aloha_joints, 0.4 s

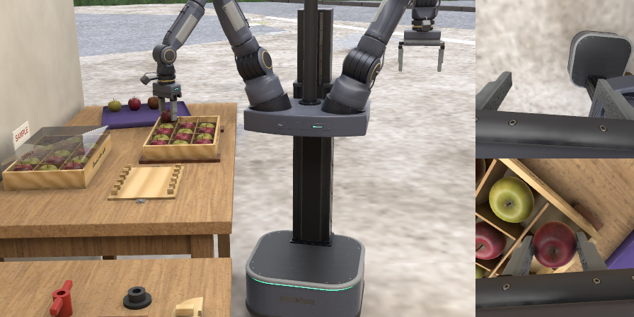R joints 13 15 -34 111 -8 42 -10, 307 -467 67, 0 0 -100, -51 -86 0, 54. L joints -17 -20 -31 110 -30 84 -11, 252 400 251, 0 0 -100, 0 -100 0, 110. Torso joints 522. Base. Camera 2260 337 578, -92 -26 -31, -26 96 -3
[-0.291, -0.356, -0.541, 1.920, -0.526, 1.461, -0.189, 1.00, 0.230, 0.263, -0.600, 1.941, -0.139, 0.732, -0.166, 0.49, 0.522, 0.000, 0.000, 0.000]

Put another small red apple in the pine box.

[-0.291, -0.356, -0.541, 1.920, -0.526, 1.461, -0.189, 1.00, 0.254, 0.292, -0.592, 1.946, -0.119, 0.697, -0.186, 0.43, 0.522, 0.000, 0.000, 0.000]
